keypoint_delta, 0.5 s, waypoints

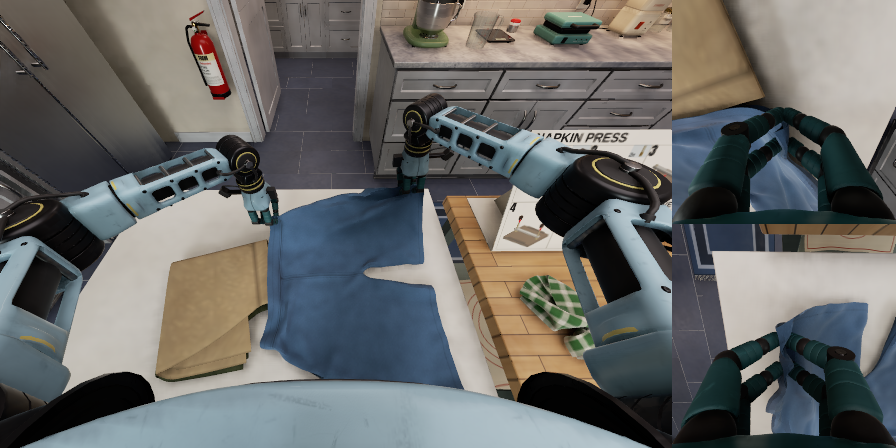R 207 472 461, 10 100 1, 3 0 -100, 0, tips 19 -9 129, 19 6 128, -19 9 129, -19 -7 129. L -193 521 389, 5 100 0, 3 0 100, 0, tips 19 4 131, 19 -5 132, -19 -7 129, -19 8 129. Base. Head 0 54. Camera 610, 0 81 58, 100 0 0

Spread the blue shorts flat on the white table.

R509450468503500499503500499t500521488i500471480m500469479r500530478 L502476486513500500513499500t500474483i500537471m500532478r500468478 B500500500 E499500
